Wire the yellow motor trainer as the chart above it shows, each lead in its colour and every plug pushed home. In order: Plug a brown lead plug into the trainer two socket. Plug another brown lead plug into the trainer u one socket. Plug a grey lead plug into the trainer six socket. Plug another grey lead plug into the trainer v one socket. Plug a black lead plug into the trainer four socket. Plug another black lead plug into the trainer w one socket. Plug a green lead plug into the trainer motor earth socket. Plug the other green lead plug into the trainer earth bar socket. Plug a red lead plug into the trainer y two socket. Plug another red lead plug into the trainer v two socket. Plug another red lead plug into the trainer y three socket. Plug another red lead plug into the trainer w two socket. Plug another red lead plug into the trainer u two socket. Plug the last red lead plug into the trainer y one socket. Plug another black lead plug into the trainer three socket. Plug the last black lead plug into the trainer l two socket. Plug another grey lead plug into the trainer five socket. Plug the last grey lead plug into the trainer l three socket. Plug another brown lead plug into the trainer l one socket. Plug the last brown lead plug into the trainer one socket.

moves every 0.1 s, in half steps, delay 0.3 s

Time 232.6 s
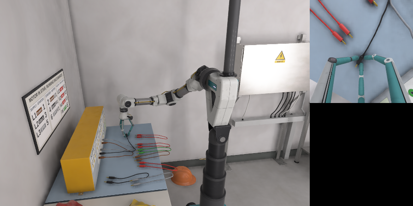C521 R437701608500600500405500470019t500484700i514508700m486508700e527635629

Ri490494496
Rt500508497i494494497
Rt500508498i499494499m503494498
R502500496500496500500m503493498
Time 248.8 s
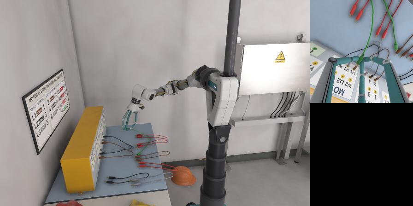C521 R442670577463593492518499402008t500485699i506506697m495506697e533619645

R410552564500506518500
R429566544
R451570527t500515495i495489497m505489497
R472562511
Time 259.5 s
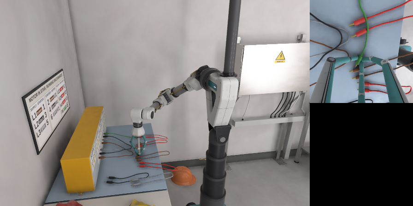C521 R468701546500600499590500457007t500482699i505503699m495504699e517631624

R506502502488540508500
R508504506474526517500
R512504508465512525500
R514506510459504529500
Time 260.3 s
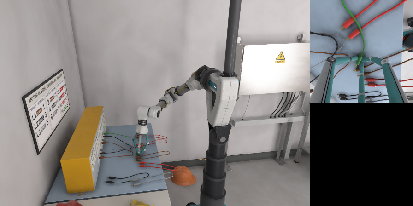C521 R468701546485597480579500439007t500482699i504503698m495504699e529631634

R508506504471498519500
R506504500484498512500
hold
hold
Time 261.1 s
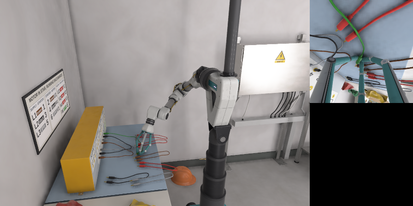C521 R469701547466583456580500439006t500482699i504503698m495504699e548625649

R490450516500504500500t500514496i486491494
R485428522500508500500
R481406528500516498500
R473388537502522498500
R465384549502526498500
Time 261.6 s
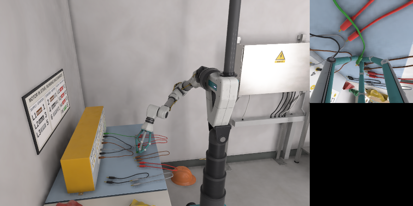C521 R468698548466583456579500439006t500482699i504503698m496503699e548623650

R454388561502526498500
R444408577502526498500
R434432592504528496500
R425460602504528496500
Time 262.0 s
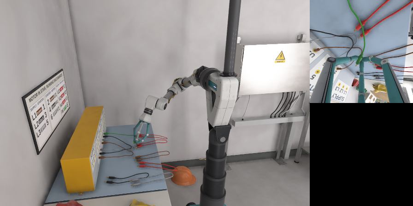C521 R463681554462584460572500431006t500483699i504503698m496504699e547614654

R421482608502528498500
R419498610502528498500
R417504612502528498500m516490492
R417508612502528498500i486491493
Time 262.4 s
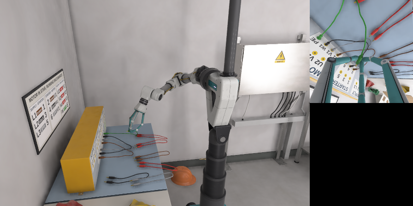C521 R452669569458585468561500420006t500483699i504503698m496504699e546604658

R417510612504530498500
R417508610502530498500
R417508610502530498500
R419512610502528496500
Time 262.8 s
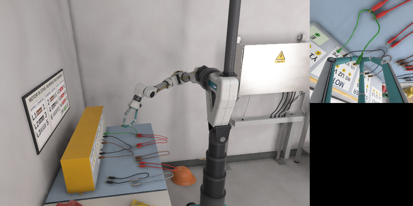C521 R438670588455586475547499412006t500483699i504503698m496504699e546602658

R419516610504528498500
R421528602502528498500
R426544592502528498500
R440560568502524498500
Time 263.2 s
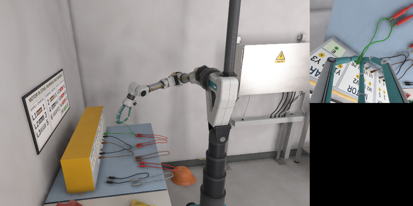C521 R424672608454587483532499405006t500483699i504503698m496504699e542604656

R457570543502518498500
R473564519
R486550506
R494528500
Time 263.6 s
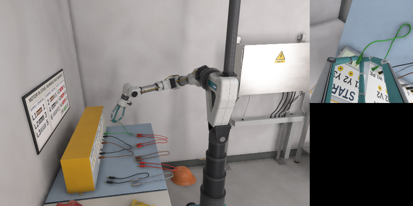C521 R412679624453588491518499402006t500483699i504503698m496504699e536610651

R500512498
hold
hold
hold
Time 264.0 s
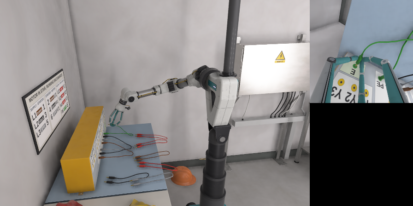C521 R408688627454588493513499401006t500483699i504503698m496504699e533615647

hold
hold
R492498494502506494500
R482500490502510490500
R476500487502512486500
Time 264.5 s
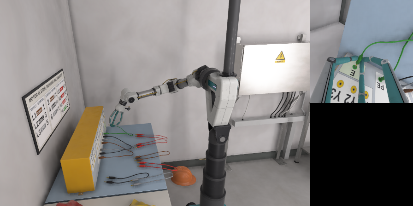C521 R408689627453588493513500401006t500483699i504503698m496504699e532616647

R476500487502512486500
R484498490
R490498492
R494500494
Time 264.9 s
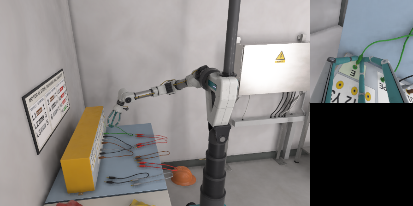C521 R405690626458591496508500400006t500483699i504503698m496504699e528617643

R494502496500502502500
R498500498500502512500
R500498498499500526500
R506494500499500540500
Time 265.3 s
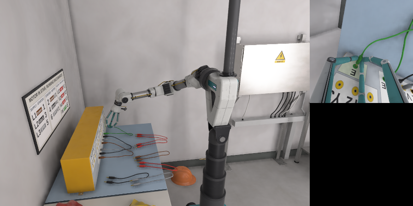C521 R403690625461592498506500400006t500483699i504503698m496504699e523618639

R508490498497500546500
R504488496
R500488494498498514500
R496490494498498500500
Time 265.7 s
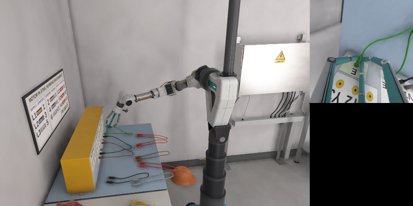C521 R402690625448585498505501400006t500483699i504503698m496504699e528620642

hold
R500496496500500498500
hold
hold
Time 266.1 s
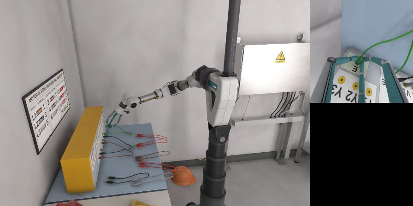C521 R401689625441580497505500400005t500483699i505503698m497504698e534620646

hold
hold
hold
hold
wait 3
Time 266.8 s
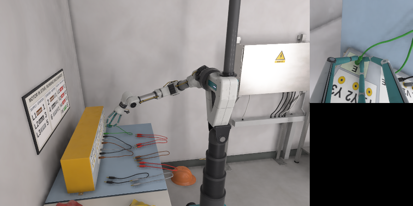C521 R401689625441581497505500400005t500483699i505503698m497504698e534620645

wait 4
R498498496
Rt500520493i476486488m523485487
R492498496t500527489i469482482m531480481
R488498496500502500500t500527489i468482481m531480481
R482496494m531480481
R480494493
R482496494500502500500
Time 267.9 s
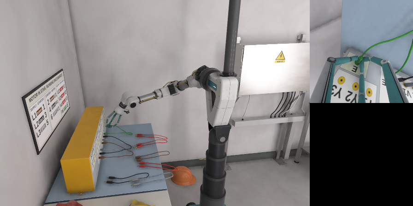C521 R401689625441581497505500400004t500484698i505503698m498504698e534620645

R482494492500502502500
R480496491500502502500i466482481
R480494492
hold
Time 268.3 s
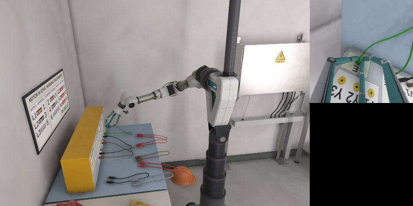C521 R399689625441581498504500400005t500484698i506502698m499504698e532621643

hold
hold
hold
Rm526480483
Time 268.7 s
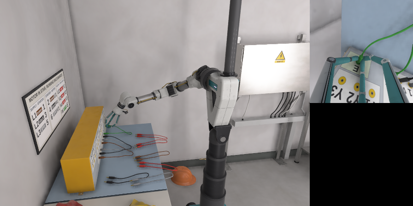C521 R398689625442581499502500400006t500484698i508501699m502504697e530622642

hold
R490494492
R496494492
R500496494t500514496i481491492m513490493
